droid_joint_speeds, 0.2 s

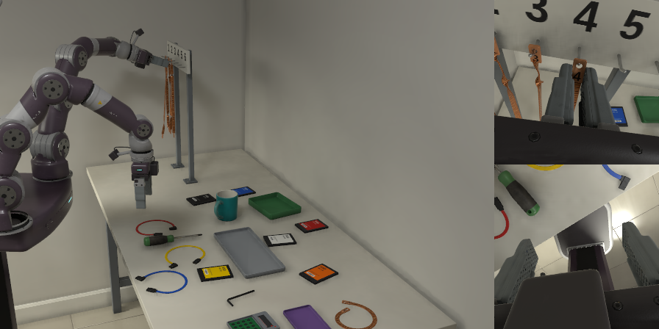R joints -25 16 14 98 0 52 25, 413 -26 221, 0 0 -100, 0 -100 0, 94. L joints 74 22 8 67 70 50 97, 378 700 500, 86 38 -34, 40 -92 -1, 12. Torso joints 648. Base. Camera 741 -1629 923, -1 94 -34, 100 1 1

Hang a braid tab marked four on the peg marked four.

[0.00, 0.00, 0.00, 0.00, 0.00, 0.00, 0.00, 0.00, -0.04, 0.07, -0.01, -0.05, 0.00, -0.04, 0.01, 1.00, 0.000, 0.000, 0.000, 0.00]
